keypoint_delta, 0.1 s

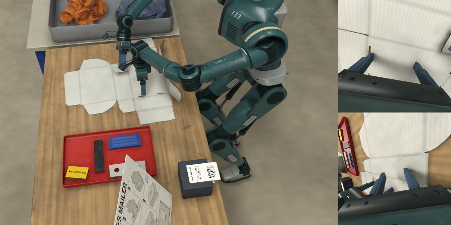R -222 1271 1351, -9 78 -62, -31 57 76, 49. L -126 1297 1261, -1 100 -2, -19 1 98, 109. Base. Camera 2112, 0 77 64, 100 0 0

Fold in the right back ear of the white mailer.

R489478502503515510505511525 L502512504505505495504494486 B500500500
